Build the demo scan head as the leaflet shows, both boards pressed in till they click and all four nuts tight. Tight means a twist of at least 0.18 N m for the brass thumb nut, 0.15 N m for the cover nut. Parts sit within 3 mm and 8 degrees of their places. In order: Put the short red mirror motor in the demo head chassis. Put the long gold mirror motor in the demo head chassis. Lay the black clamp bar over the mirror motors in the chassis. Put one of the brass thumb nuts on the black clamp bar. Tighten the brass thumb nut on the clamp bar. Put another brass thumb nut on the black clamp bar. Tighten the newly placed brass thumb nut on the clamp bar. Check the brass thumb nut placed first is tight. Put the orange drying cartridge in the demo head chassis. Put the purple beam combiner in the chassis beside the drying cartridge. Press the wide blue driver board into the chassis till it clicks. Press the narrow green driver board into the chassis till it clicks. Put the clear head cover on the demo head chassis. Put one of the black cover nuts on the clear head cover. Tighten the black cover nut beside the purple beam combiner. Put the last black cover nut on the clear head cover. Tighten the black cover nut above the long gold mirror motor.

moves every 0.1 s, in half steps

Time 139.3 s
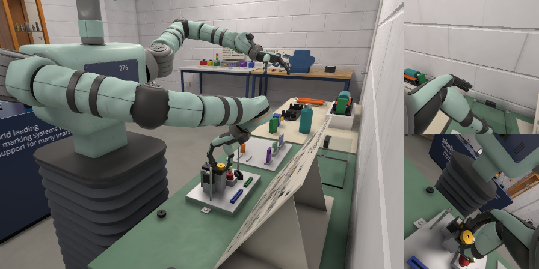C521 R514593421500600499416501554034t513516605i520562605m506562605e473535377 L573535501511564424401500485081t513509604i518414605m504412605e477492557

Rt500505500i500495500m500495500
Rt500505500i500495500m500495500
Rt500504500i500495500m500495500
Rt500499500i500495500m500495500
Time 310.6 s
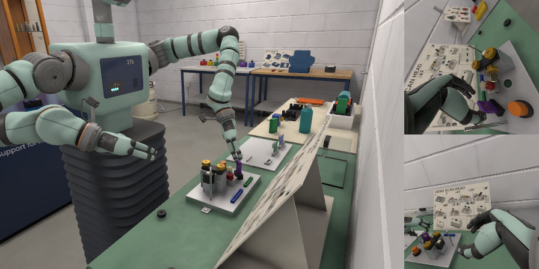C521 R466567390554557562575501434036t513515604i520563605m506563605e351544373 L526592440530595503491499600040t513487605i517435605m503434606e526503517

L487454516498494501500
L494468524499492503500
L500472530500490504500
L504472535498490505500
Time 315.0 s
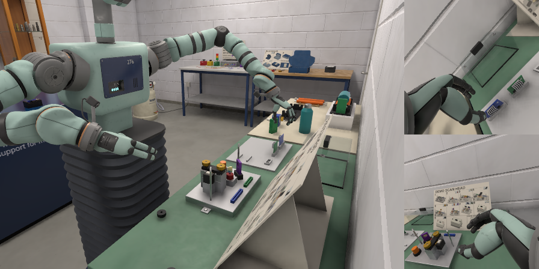C521 R466567390554557562575501434036t513515604i520563605m506563605e351544373 L585589509500600500415500552040t513487605i517435605m503434606e522501562

L498498501
hold
hold
hold
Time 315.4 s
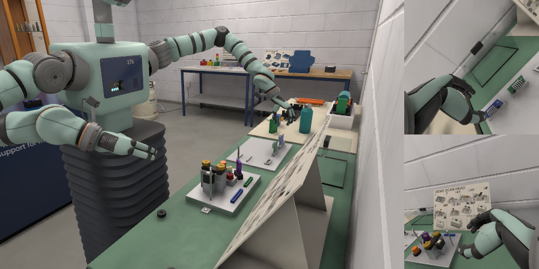C521 R466567390554557562575501434036t513515604i520563605m506563605e351544373 L586589509500600500415500552040t513487605i517435605m503434606e522501562

hold
hold
L496496500
hold
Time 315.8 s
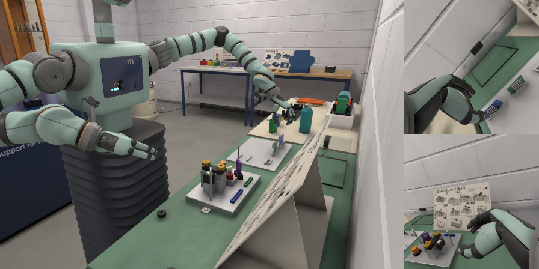C521 R466567390554557562575501434036t513515604i520563605m506563605e351544373 L585589509500600500415500552040t513487605i517435605m503434606e522501562

hold
hold
hold
L496498501
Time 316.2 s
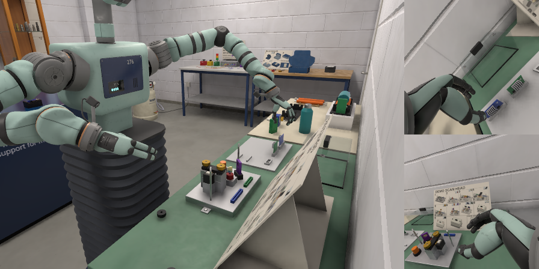C521 R466567390554557562575501434036t513515604i520563605m506563605e351544373 L585589509500600500415500552040t513487605i517435605m503434606e522501562

hold
hold
hold
hold
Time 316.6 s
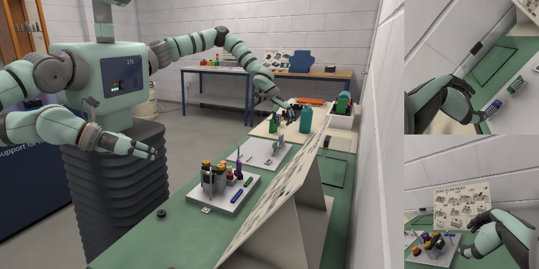C521 R466567390554557562575501434036t513515604i520563605m506563605e351544373 L585589509500600500415500552040t513487605i517435605m503434606e522501562

hold
hold
hold
hold
hold
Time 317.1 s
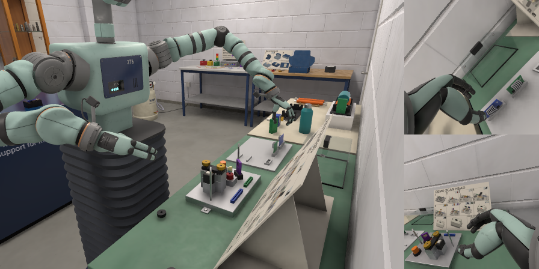C521 R466567390554557562575501434036t513515604i520563605m506563605e351544373 L585589509500600500415500552040t513487605i517435605m503434606e522501562

hold
hold
hold
hold
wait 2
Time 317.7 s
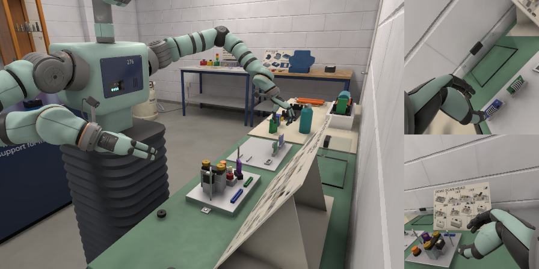C521 R466567390554557562575501434036t513515604i520563605m506563605e351544373 L585589509500600500415500552040t513487605i517435605m503434606e522501562

L498510501t500495500i500504500m501505500
L498526501t500494500i500505500m501506500
L498538501i500505500
L499544503t500496499i500502500m500502499
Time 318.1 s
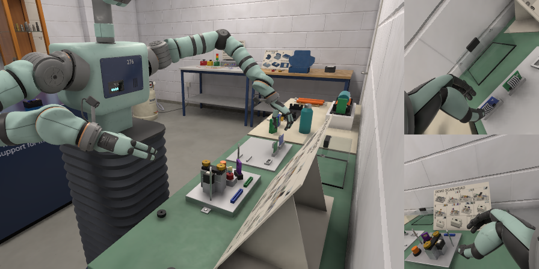C521 R466567390554557562575501434036t513515604i520563605m506563605e351544373 L585596509500600500415500552029t513482605i517440605m504440606e523505561

L499542503t500492498i500505499m500503499
L498536501t500499500i500501500m500501500
L498530501
L496522501
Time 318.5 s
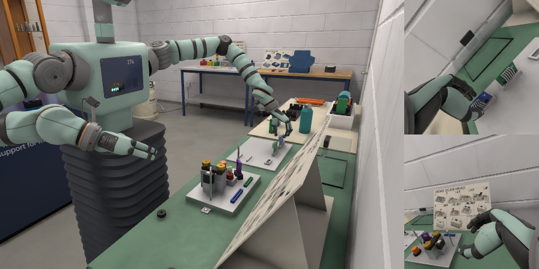C521 R466567390554557562575501434036t513515604i520563605m506563605e351544373 L585604509500600500415500552026t513479604i517441605m504441605e525511560

L499510503
L498500501t500501500
hold
hold
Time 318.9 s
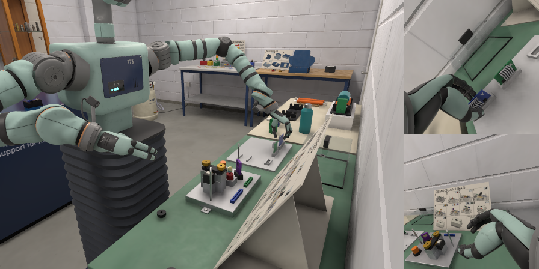C521 R466567390554557562575501434036t513515604i520563605m506563605e351544373 L585605509500600500415500552027t513480604i517441605m504441605e525512560

hold
hold
hold
hold
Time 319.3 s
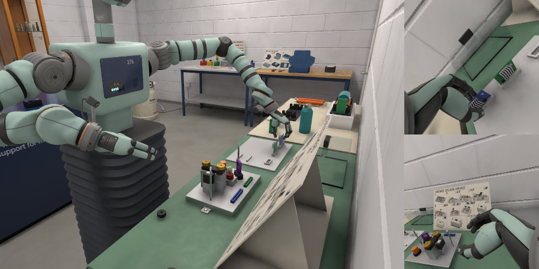C521 R466567390554557562575501434036t513515604i520563605m506563605e351544373 L585605509500600500415500552027t513480604i517441605m504441605e525512560

Lt500497500i500503500m500504500
Lt500495500i500505500m500505500
Lm500506500
Lt500496500i500505500m500506500
